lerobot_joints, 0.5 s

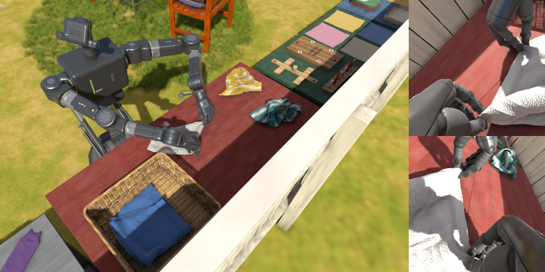R joints 91 -15 -70 21 94 -63 -51, 638 145 798, 1 1 -100, 21 98 1, 1, tips 14 37 125, 21 54 127, 2 52 127, -13 48 122, -28 49 110. L joints 99 68 -94 108 65 -56 40, 549 312 822, 0 0 -100, -99 13 0, 0, tips 18 -42 125, 24 -59 126, 2 -52 127, -13 -47 122, -27 -50 109. Torso joints 175. Base. Camera 1265 -360 1951, -45 42 -79, 67 74 2
{"right_j1.pos": 91.2, "right_j2.pos": -15.2, "right_j3.pos": -70.1, "right_j4.pos": 20.7, "right_j5.pos": 94.2, "right_j6.pos": -63.3, "right_j7.pos": -50.7, "right_grip.pos": 1, "right_thumb_x.pos": 13.7, "right_thumb_y.pos": 36.8, "right_thumb_z.pos": 125.3, "right_index_x.pos": 21.2, "right_index_y.pos": 54.2, "right_index_z.pos": 126.7, "right_middle_x.pos": 2.0, "right_middle_y.pos": 52.2, "right_middle_z.pos": 126.6, "right_ring_x.pos": -12.8, "right_ring_y.pos": 47.7, "right_ring_z.pos": 122.2, "right_little_x.pos": -28.0, "right_little_y.pos": 49.0, "right_little_z.pos": 109.6, "left_j1.pos": 99.2, "left_j2.pos": 67.6, "left_j3.pos": -93.7, "left_j4.pos": 107.8, "left_j5.pos": 65.3, "left_j6.pos": -55.7, "left_j7.pos": 40.5, "left_grip.pos": 0, "left_thumb_x.pos": 17.8, "left_thumb_y.pos": -42.4, "left_thumb_z.pos": 124.7, "left_index_x.pos": 24.0, "left_index_y.pos": -59.0, "left_index_z.pos": 125.6, "left_middle_x.pos": 2.4, "left_middle_y.pos": -51.7, "left_middle_z.pos": 126.7, "left_ring_x.pos": -12.8, "left_ring_y.pos": -47.5, "left_ring_z.pos": 122.0, "left_little_x.pos": -27.1, "left_little_y.pos": -50.0, "left_little_z.pos": 109.5, "t1.pos": 174.7, "forward.pos": 0.0, "left.pos": 0.0, "turn_left.pos": 0.0}

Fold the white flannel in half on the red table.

{"right_j1.pos": 91.4, "right_j2.pos": -11.9, "right_j3.pos": -71.9, "right_j4.pos": 27.9, "right_j5.pos": 93.1, "right_j6.pos": -63.4, "right_j7.pos": -44.6, "right_grip.pos": 0, "right_thumb_x.pos": 20.3, "right_thumb_y.pos": 77.0, "right_thumb_z.pos": 104.1, "right_index_x.pos": 18.7, "right_index_y.pos": 29.1, "right_index_z.pos": 114.8, "right_middle_x.pos": 5.0, "right_middle_y.pos": 38.2, "right_middle_z.pos": 119.3, "right_ring_x.pos": -12.6, "right_ring_y.pos": 47.1, "right_ring_z.pos": 121.9, "right_little_x.pos": -27.9, "right_little_y.pos": 48.9, "right_little_z.pos": 109.6, "left_j1.pos": 100.0, "left_j2.pos": 67.9, "left_j3.pos": -93.2, "left_j4.pos": 108.2, "left_j5.pos": 66.1, "left_j6.pos": -56.8, "left_j7.pos": 40.1, "left_grip.pos": 0, "left_thumb_x.pos": 19.7, "left_thumb_y.pos": -78.9, "left_thumb_z.pos": 104.3, "left_index_x.pos": 20.1, "left_index_y.pos": -39.4, "left_index_z.pos": 116.6, "left_middle_x.pos": 4.6, "left_middle_y.pos": -38.5, "left_middle_z.pos": 119.0, "left_ring_x.pos": -12.8, "left_ring_y.pos": -47.9, "left_ring_z.pos": 121.9, "left_little_x.pos": -27.1, "left_little_y.pos": -50.0, "left_little_z.pos": 109.5, "t1.pos": 174.4, "forward.pos": 0.0, "left.pos": 0.0, "turn_left.pos": 0.0}
